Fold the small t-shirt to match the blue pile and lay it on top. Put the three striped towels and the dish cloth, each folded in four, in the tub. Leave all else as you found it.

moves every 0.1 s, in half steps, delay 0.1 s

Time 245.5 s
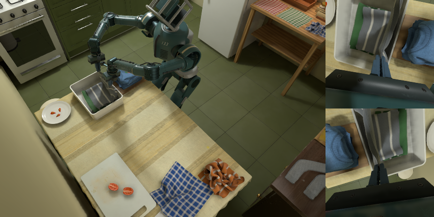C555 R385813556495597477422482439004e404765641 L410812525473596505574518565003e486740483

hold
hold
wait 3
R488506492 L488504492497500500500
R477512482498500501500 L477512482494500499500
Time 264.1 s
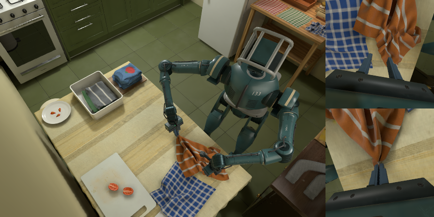C555 R525844441521595478419505442003e507775526 L567825375494598516583496556042e644756370

hold
hold
hold
B500498499
B500495497
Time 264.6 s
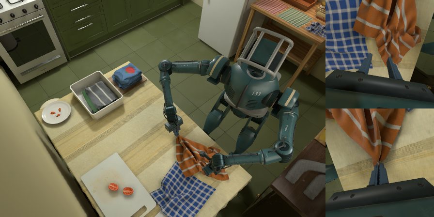C555 R525844441521595478419505442003e507775526 L567825375494598516583496556042e644757370

B501490495
B501485492
R498502501 B501481490
B501477488
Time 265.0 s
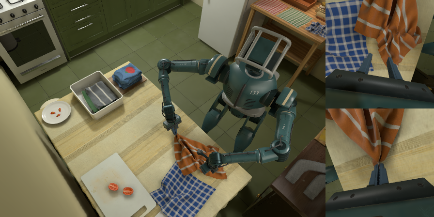C555 R521844444521595478418505443003e505775530 L562825378494598516583496555042e639757372

B501473486
B501470484
B501467482
B501465481
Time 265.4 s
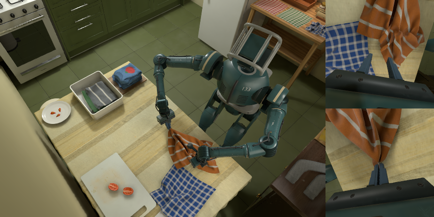C555 R511844456520595477416505446003e498775541 L548825387495598517586496552042e625757379

B502463481
B502462480
B502462480
B501462480
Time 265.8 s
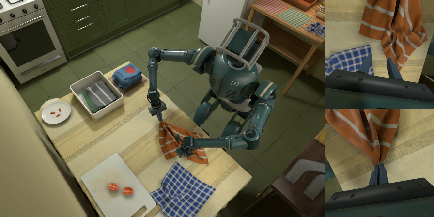C555 R498844470519595476413505451003e488775558 L533825400496598517588496547042e606757388

B501463480
B501464481
B501466482
B501468483
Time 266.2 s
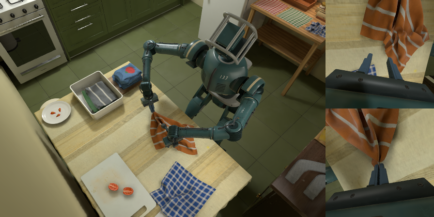C555 R483844490517595475410505457003e480775576 L513825417497598517591496541042e588757400

B501471484
B502475487
B501479489
B501483491
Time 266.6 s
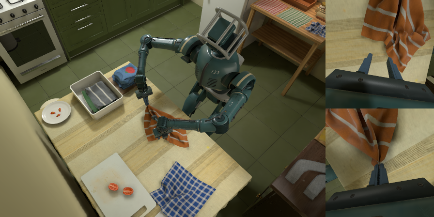C555 R473844504516595474408505461003e474775591 L499825431498599517593495537042e573757409

B501488493
B501492496
hold
hold
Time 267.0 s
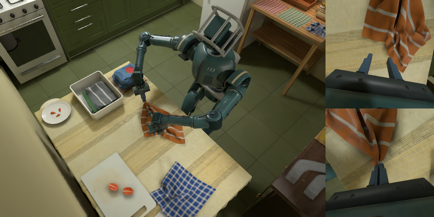C555 R469844510516595474407505463003e472775597 L493825437498599517594495535042e567757414

hold
hold
hold
L488510507500500500497
